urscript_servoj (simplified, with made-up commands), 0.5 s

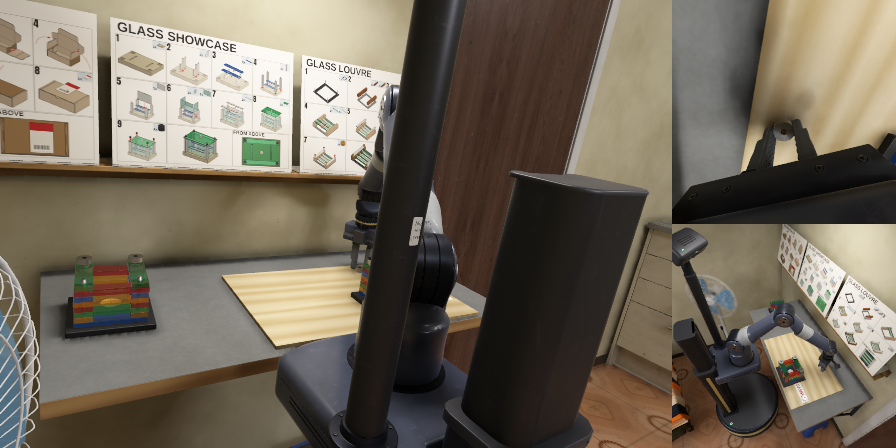R joints 29 55 69 0 55 -149, 538 -265 27, 1 0 -100, -87 -49 -1, 27. Torso joints 527. Base. Camera -428 488 463, 80 -54 -26, -52 -84 14
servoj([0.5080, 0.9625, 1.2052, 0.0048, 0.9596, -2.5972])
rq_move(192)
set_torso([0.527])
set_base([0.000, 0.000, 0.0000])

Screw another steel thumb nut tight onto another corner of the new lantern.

servoj([0.4623, 0.8715, 1.2677, -0.0020, 0.9948, -2.5913])
rq_move(213)
set_base([0.000, 0.000, -0.0004])
